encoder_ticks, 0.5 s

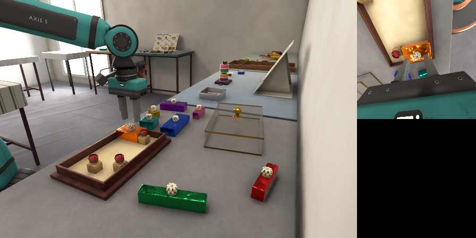R joints -41 -20 126 0 74 -53, 350 254 884, 0 0 -100, -100 -7 0, 37. Camera 807 -220 1137, -47 79 -38, 86 51 -1
1578,1825,3477,2049,2886,1446,37

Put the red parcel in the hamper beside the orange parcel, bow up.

1675,1907,3389,2048,2895,1288,37
